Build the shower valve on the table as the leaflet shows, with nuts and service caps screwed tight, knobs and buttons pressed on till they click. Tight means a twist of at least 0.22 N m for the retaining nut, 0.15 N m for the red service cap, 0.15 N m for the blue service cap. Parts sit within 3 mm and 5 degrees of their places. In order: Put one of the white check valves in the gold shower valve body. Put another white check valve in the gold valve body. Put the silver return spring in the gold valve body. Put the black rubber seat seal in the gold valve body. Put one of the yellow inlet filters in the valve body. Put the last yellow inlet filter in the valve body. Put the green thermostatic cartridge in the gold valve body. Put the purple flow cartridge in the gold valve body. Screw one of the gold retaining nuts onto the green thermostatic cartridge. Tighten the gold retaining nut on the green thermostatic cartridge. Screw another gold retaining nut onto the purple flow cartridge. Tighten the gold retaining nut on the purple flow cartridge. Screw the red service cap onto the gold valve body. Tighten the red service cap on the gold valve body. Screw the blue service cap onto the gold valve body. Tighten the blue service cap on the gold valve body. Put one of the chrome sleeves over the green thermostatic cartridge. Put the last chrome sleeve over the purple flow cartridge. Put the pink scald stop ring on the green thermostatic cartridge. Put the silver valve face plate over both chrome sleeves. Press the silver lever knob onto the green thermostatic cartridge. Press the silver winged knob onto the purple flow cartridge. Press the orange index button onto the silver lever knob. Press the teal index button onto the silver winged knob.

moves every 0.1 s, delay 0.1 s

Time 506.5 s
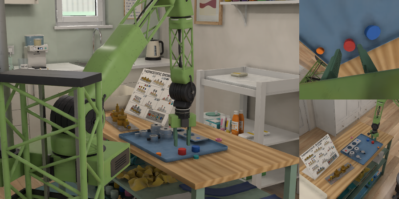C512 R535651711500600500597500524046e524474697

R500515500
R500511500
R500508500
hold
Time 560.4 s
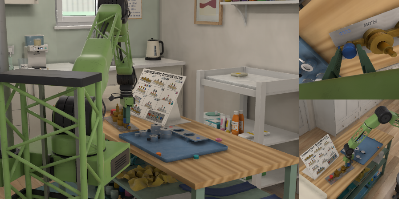C512 R469650819500600500455500589042e460501742

R500500500500460500500
R500500500500460500500
R500500500500460500500
R500500500500463500500
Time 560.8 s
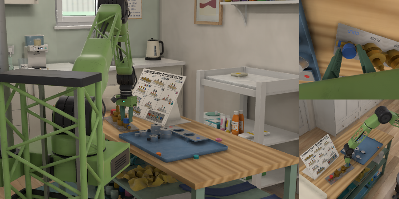C512 R469650819500600500412500547042e460501742

R500500500500477500500
R500500500500491500500
hold
R500500500500501500483
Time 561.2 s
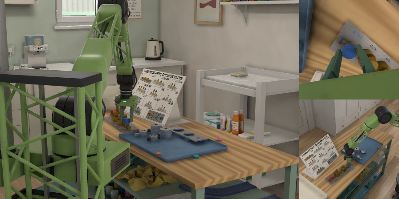C512 R469650819500600500404500527042e460501742

R500500500500501500500
hold
hold
R500500500500503500500
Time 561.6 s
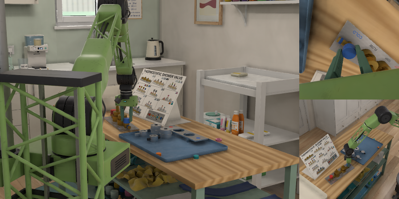C512 R469650819500600500404500528034e460501742

R500500500500517500500
R500500500500533500500
R500500500500540500500
R500500500500541500500
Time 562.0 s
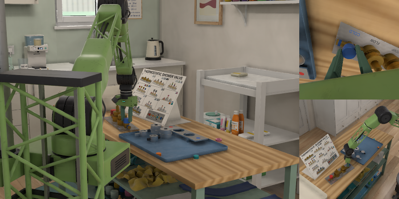C512 R469650819500600500423500564034e460501742

R500500500500541500500
R500500500500542500500
R501500500500542500500
R501500500500541500500
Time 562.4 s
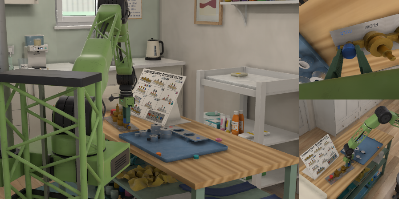C512 R468650819500600500475500597034e460501742

R501500499500541500500
R500500499500542500500
R500500499500542500500
R501500499500541500500
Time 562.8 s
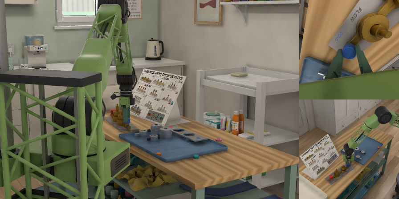C512 R468650819500600500537500593034e460501742

R501500499500541500500
R501500499500541500500
R500500499500542500500
R500500499500542500500
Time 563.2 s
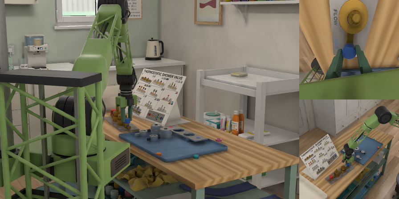C512 R469650820500600500584500554034e460501742

R500500499500541500500
R501500499500541500500
R500500498500541500500
R500500498500542500500
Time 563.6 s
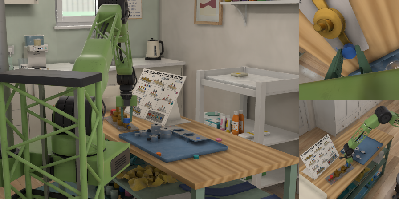C512 R469650820500600500600500495034e460501742

R500500498500542500500
R500500498500541500500
R500500499500541500500
R500500499500541500500
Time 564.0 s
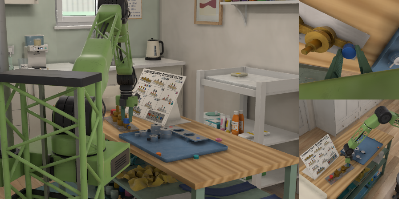C512 R469650820500600500578500438034e460501743

R500500499500542500500
R499500499500542500500
R499500499500541500500
R499500499500541500500
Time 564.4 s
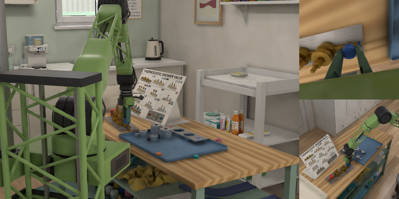C512 R469650819500600500527500404034e460501743

R500500499500541500500
R500500499500541500500
R499500499500542500500
R499500499500542500500
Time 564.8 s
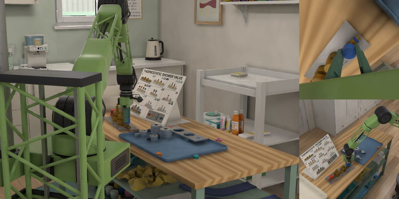C512 R469650819500600500465500406034e460501743

R499500500500541500500
R500500500500541500500
R500500500500541500500
R500500500500542500500
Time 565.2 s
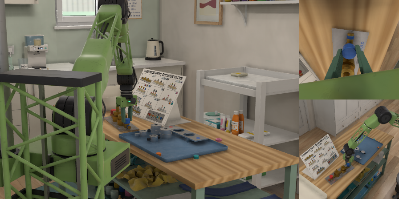C512 R469651819500600500417500444034e460501743

R499500500500542500500
R500500500500538500500
R500500500500524500500
hold
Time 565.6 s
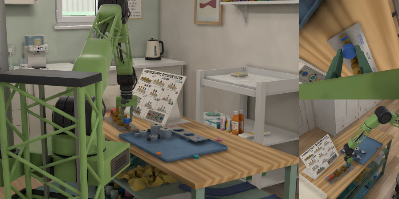C512 R469651819500600500400500492034e460501743

hold
hold
R500500500500500500510
R500500500500500500508
hold
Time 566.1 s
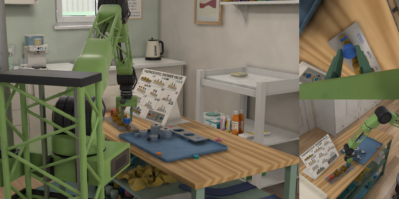C512 R469651819500600500400500493040e460501743

hold
R500500500500491500500
R500500500500475500500
R500500500500463500500
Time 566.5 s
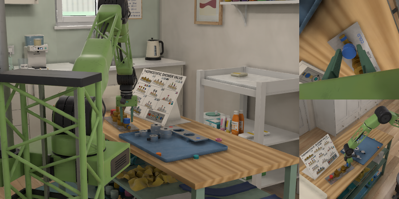C512 R469651819500600500401500483042e460501743

R500500500500460500500
R500500500500460500500
R500500500500460500500
R500500500500460500500
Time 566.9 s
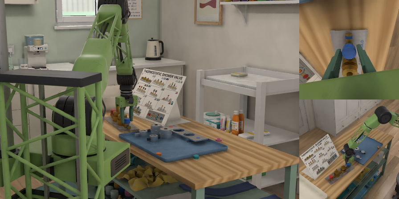C512 R469651819500600500428500430042e460501743

R500500500500460500500
R500500500500459500500
R500500500500459500500
R500500500500460500500
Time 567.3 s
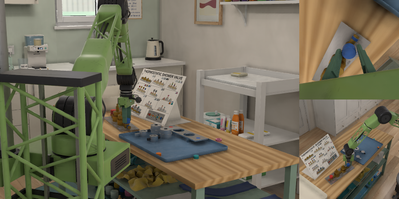C512 R469651819500600500481500402042e460501743

R500500500500460500500
R500500500500460500500
R500500500500460500500
R500500500500460500500
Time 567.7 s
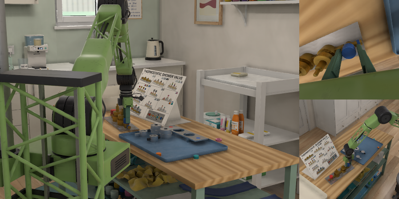C512 R469651819500600500540500408042e460501742

R500500500500459500500
R500500500500459500500
R500500500500460500500
R500500500500460500500
